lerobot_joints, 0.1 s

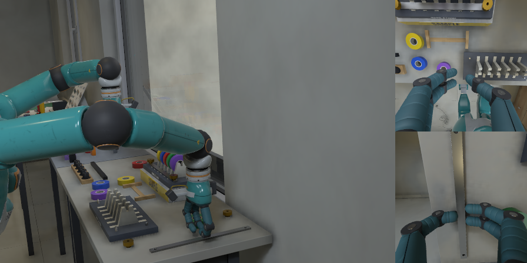R joints 120 71 -102 87 105 -69 -55, 582 -275 14, -1 3 -100, -4 100 3, 11, tips 0 -14 126, 12 15 128, -12 15 128. L joints 130 66 -76 109 -71 95 -19, 471 132 193, 0 1 -100, -2 -100 -1, 15, tips 0 17 146, 12 -16 147, -12 -16 147. Torso joints 342. Base. Camera 182 -1313 487, 36 91 -18, 92 -38 -6
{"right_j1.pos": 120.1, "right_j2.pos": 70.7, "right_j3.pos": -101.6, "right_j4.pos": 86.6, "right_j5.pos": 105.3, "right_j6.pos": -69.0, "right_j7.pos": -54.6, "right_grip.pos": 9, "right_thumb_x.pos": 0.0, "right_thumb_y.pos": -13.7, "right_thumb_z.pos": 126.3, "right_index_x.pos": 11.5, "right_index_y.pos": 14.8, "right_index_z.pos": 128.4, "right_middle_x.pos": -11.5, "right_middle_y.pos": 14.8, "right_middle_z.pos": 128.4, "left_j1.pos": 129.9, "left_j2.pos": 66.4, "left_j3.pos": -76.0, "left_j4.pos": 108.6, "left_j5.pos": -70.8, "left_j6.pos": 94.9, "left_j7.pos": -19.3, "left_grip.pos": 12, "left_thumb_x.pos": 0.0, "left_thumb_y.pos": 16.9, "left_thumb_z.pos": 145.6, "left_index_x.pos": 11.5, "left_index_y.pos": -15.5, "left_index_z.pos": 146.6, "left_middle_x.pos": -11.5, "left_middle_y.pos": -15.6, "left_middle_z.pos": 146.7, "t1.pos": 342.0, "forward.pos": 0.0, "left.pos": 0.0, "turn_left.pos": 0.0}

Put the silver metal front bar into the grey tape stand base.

{"right_j1.pos": 119.7, "right_j2.pos": 69.5, "right_j3.pos": -103.4, "right_j4.pos": 85.6, "right_j5.pos": 105.2, "right_j6.pos": -66.7, "right_j7.pos": -54.8, "right_grip.pos": 15, "right_thumb_x.pos": 0.0, "right_thumb_y.pos": -18.8, "right_thumb_z.pos": 129.7, "right_index_x.pos": 11.5, "right_index_y.pos": 18.0, "right_index_z.pos": 130.4, "right_middle_x.pos": -11.5, "right_middle_y.pos": 18.0, "right_middle_z.pos": 130.4, "left_j1.pos": 129.9, "left_j2.pos": 66.5, "left_j3.pos": -75.9, "left_j4.pos": 108.6, "left_j5.pos": -70.8, "left_j6.pos": 94.9, "left_j7.pos": -19.3, "left_grip.pos": 12, "left_thumb_x.pos": 0.0, "left_thumb_y.pos": 16.5, "left_thumb_z.pos": 145.5, "left_index_x.pos": 11.5, "left_index_y.pos": -15.6, "left_index_z.pos": 146.6, "left_middle_x.pos": -11.5, "left_middle_y.pos": -15.0, "left_middle_z.pos": 146.6, "t1.pos": 341.6, "forward.pos": 0.1, "left.pos": 0.2, "turn_left.pos": 0.0}
